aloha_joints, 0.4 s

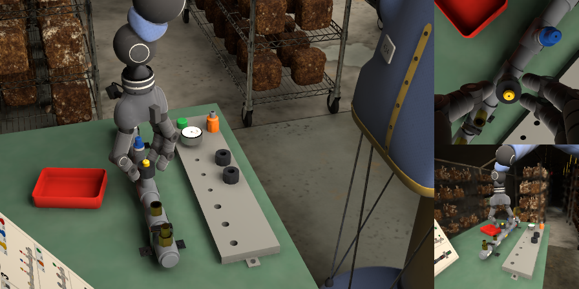R joints 128 10 -125 105 -54 29 -30, 711 49 87, -1 1 -100, -84 -54 0, 37, tips 0 -30 176, 15 30 178, -15 29 178. Torso joints 571. Camera 832 1075 862, -21 -79 -58, -97 25 1
[2.236, 0.182, -2.183, 1.841, -0.937, 0.511, -0.519, 0.24, 0.000, -0.030, 0.176, 0.015, 0.030, 0.178, -0.015, 0.029, 0.178, 0.571]

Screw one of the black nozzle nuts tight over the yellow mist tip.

[2.302, 0.136, -2.276, 1.857, -0.810, 0.538, -1.290, 0.25, 0.000, -0.031, 0.176, 0.015, 0.030, 0.178, -0.015, 0.030, 0.179, 0.570]
